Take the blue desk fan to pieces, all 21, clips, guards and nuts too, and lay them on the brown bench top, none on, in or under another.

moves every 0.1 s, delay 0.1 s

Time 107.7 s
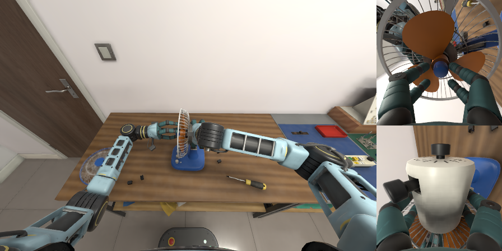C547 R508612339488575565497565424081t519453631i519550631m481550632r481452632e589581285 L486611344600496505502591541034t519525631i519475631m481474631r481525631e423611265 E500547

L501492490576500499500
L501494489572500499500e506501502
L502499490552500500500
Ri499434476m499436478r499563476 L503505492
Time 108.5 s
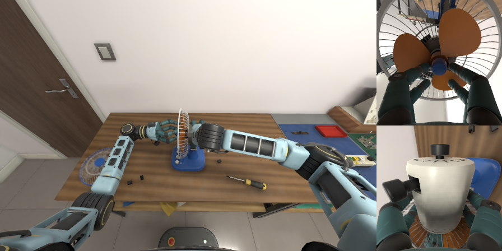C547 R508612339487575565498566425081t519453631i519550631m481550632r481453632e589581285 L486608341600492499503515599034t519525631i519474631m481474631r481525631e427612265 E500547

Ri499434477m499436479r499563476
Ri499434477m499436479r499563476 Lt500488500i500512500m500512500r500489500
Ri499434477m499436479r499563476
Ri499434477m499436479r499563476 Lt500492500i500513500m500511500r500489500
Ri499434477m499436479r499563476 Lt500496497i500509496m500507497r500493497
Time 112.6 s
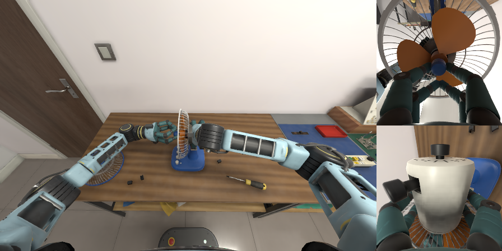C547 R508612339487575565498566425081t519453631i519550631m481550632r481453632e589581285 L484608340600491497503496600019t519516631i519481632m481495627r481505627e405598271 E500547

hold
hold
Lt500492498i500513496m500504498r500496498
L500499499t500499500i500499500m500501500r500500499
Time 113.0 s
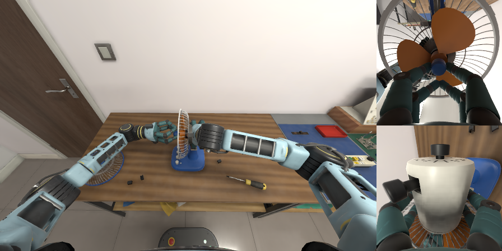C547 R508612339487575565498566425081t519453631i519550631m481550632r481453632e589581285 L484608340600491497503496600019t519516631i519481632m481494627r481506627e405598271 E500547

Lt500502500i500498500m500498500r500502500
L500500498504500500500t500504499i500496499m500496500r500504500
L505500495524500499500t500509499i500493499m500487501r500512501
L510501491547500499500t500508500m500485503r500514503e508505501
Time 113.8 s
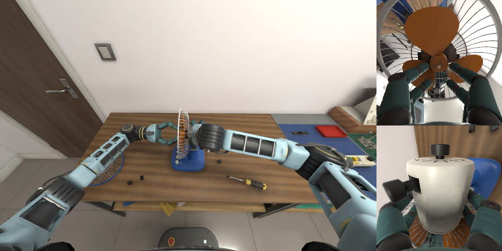C547 R508612339487575565498566425081t519453631i519550631m481550632r481453632e589581285 L486610337599493492502438578036t519526631i519473631m481478631r481522630e407600270 E500547

L501509495576500498500m500498500
L501510497576500498500
L501510500575500499500
L501510504575500499500e508505500
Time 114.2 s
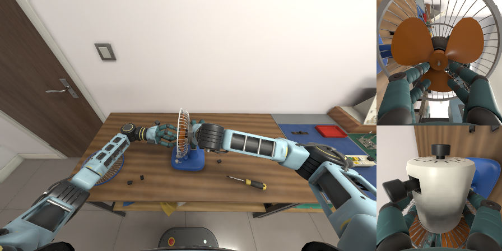C547 R508612339488575565498566425081t519453631i519550631m481550632r481452632e589581285 L486613335599499488500400502035t518526631i519474631m481475631r481525631e410603269 E500547

L502508508576499499500i500499500e508504501
L503508507576500498500r500501500e508505499
L502505507576500498500e508506498
L502504507576500499500e509506498
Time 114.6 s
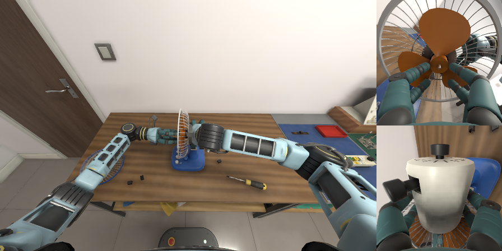C547 R508612338487575565498566425081t519453631i519550631m481550632r481453632e589581285 L486616338600506492497442419035t519526631i519475631m481474631r481525631e413605268 E500547

L502505507576500500500
L503499510576500499500
L502497509576500499500
L502494509576500498500
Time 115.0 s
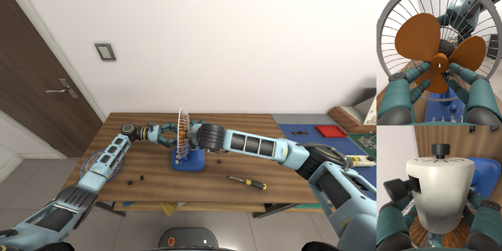C547 R508612339487575565498566425081t519453631i519550631m481550632r481452632e589581285 L486617341600508499497525403035t518526631i519475631m481474631r481525631e415607267 E500547

L501490507576500498500
L501485505577500498500
L500487502576500498500e510504498
Ri499434477m499437479r499562477 L501489501576500498500e510504500
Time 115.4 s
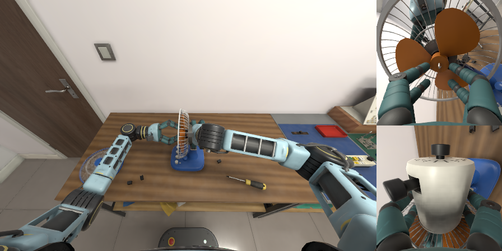C547 R508612339487575565498566425081t519453631i519551631m481550632r481453632e589581285 L486615344600504505499590457034t518526631i519475631m481474631r481525631e420609266 E500547

L502489499576500498500e510503500
L502489498576499498500
L502489497576499498500t499500501
L502490493576499499500
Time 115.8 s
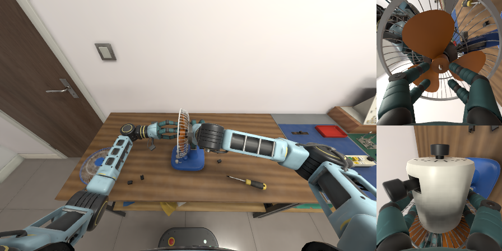C547 R508612339488575565497566425081t519453631i519550631m481550632r481453632e589581285 L486611344600496505502591541034t519526631i519475631m481474631r481525631e423611266 E500547

L501492490576500499500
L501493489572500499500
L502499491552500499500
Li500502500
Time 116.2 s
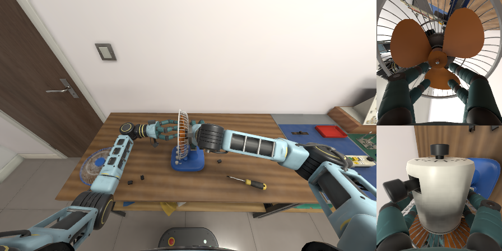C547 R508612339487575565498566425081t519453631i519550631m481550632r481453632e590581286 L486608342600491500503530595035t518525631i519474631m481474631r481525631e427612266 E500547

hold
hold
hold
hold
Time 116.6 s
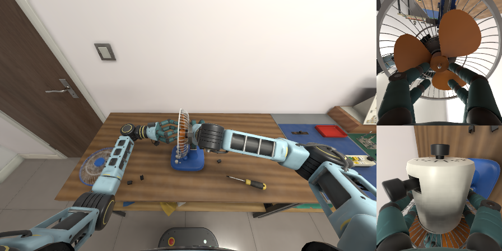C547 R508612339487575565498566425081t519453631i519551631m481550632r481453632e589581285 L486609341600491499503515599034t518525631i519475631m481474631r481525631e428612265 E500547

hold
hold
Lt500487500i500512500m500511501r500489501
L501499498
Lt500493499i500511500m500511500r500489500
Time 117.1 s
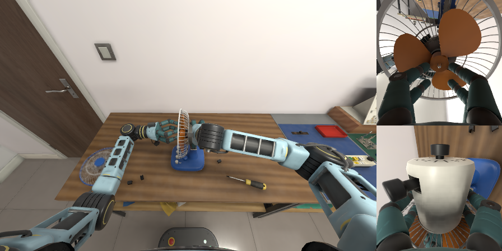C547 R508612339487575565498566425081t519453631i519551631m481550632r481453632e589581285 L486609341600491499503515599034t518525632i519475631m481475631r481525631e428612265 E500547

Lt500484493i500524490m500523490r500477490
Lt500472484i500540474m500537475r500463475
Lt500468481i500543469m500535473r500465473
L502500501488500501500t500472485i500539474m500525483r500476483
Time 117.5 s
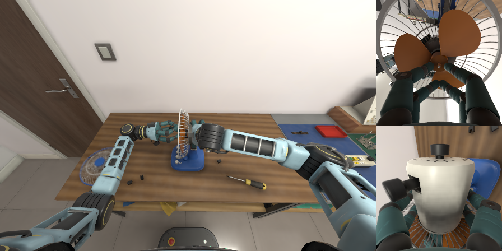C547 R508612339487575565498566425081t519453631i519551631m481550632r481453632e589581285 L486609341600491498503515599017t518517631i519483632m481495627r481505627e428612265 E500547

L502501504465500501500t500474486i500537477m500522486r500479486
L502503507443500502500t501475487i500536478m500520487r500480487e492497501
L502505508430499502500t502476488i500534479m500519487r500481488e489497501
L501506507426499502500t502477489i500533480m500519488
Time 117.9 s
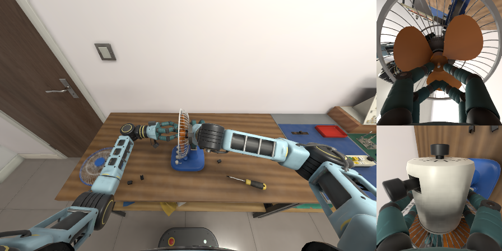C547 R508612339487575565498566425081t519453631i519550631m481550632r481453632e589581285 L486609342600492500503544590015t517515631i519483632m481495627r481505627e427612266 E500547

L501508505424499501500t502476488i500535479m500520487
L501511502423500501500t502475488i500537478m500521486r500480487
L502512499423500501500t502476488i500535479
L503512495423501502500
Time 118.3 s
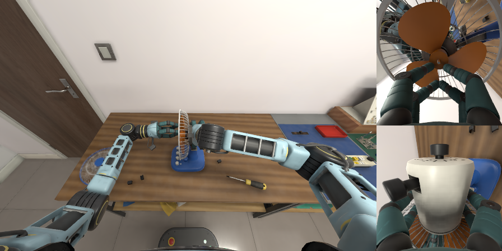C547 R508612338487575565500566425081t519453631i519551631m481550632r481453632e589581285 L486612345600497506501596526014t516514630i519484631m481495627r481505627e423611266 E500547

Rt500542492i499435478m499437480r499560478 L503510492424501502500t502480490i500530482m500519488r500481488e486494502
Rt500541492i499435479m499438481r499559479 L502508489424501501500t502485492i500523486m500517489r500483490
Ri499436479m499438482r499558480 L500506487424501501500t501507504i500491505m500493504r500508504
Rt501540493i499436480m499439483r499557481 L500504486424501501500t502508504
